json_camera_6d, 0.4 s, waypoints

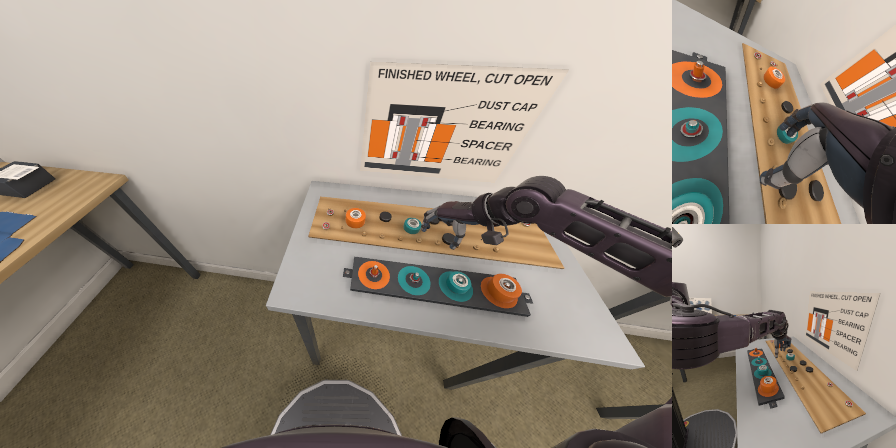R 249 28 538, 0 66 75, -64 -58 51, 61, tips 13 3 105, 20 76 105, 5 76 106, -8 34 55, -18 33 50. Base. Camera 1362, 0 -66 -75
{"arm": {"position": [0.249, 0.028, 0.538], "rotation": [-0.768, 0.476, -0.428, -0.640, -0.575, 0.509], "gripper": 0.061, "thumb": [0.013, 0.003, 0.105], "index": [0.020, 0.076, 0.105], "middle": [0.005, 0.076, 0.106], "ring": [-0.008, 0.034, 0.055], "little": [-0.018, 0.033, 0.050]}, "base": [0.000, 0.000, 0.000]}

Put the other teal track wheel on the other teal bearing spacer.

{"arm": {"position": [0.220, -0.024, 0.602], "rotation": [-0.769, 0.480, -0.422, -0.639, -0.579, 0.506], "gripper": 0.061, "thumb": [0.013, 0.002, 0.105], "index": [0.020, 0.076, 0.105], "middle": [0.005, 0.076, 0.106], "ring": [-0.008, 0.034, 0.055], "little": [-0.017, 0.033, 0.049]}, "base": [0.000, 0.000, 0.000]}
